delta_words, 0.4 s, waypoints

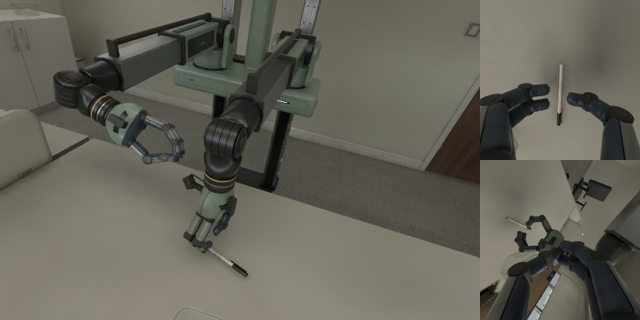R -99 305 450, 90 35 -27, 43 -79 44, 0, tips 0 -8 145, 12 8 147, -12 3 145. L -5 463 366, -3 100 -7, 58 8 81, 23, tips 0 18 129, 12 -22 131, -12 -22 131. Camera 502, 7 56 83, 99 -13 0

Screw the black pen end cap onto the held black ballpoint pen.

R right 0t500505498i500495498m500499500 L left 7 down 4 away 5 tipaway 1 tipright 1 close 7t500496497i500505498m500505498
